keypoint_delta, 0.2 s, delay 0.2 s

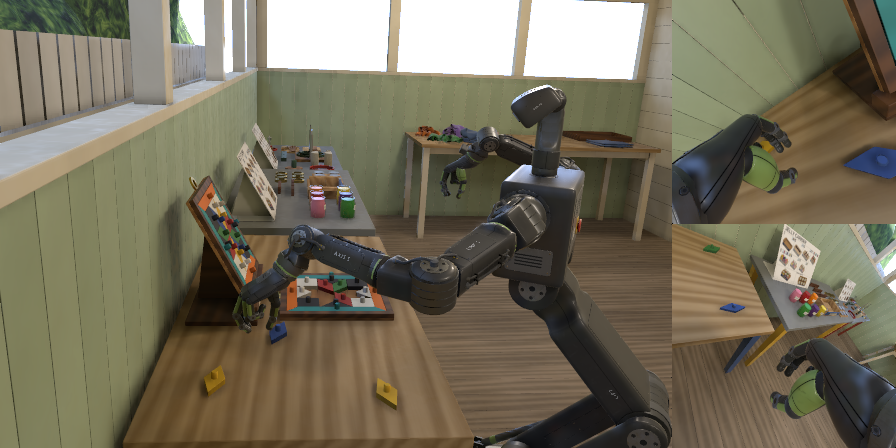R 409 440 1980, -1 100 0, -68 0 73, 31, tips 15 24 124, 24 70 125, 6 70 125, -10 40 66, -22 39 59. L -152 582 1221, 0 100 2, 99 -1 16, 31, tips 15 -24 125, 24 -70 125, 6 -70 126, -10 -40 66, -21 -40 59. Base. Camera 666, 1 27 96, 100 -3 0

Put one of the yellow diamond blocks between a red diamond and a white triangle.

R499500500504500497498500503t500500500m501500500r500500500l500500500 L441503418495500518500499478t500500500i500500500m500500500r500500500l500500499 B500500500
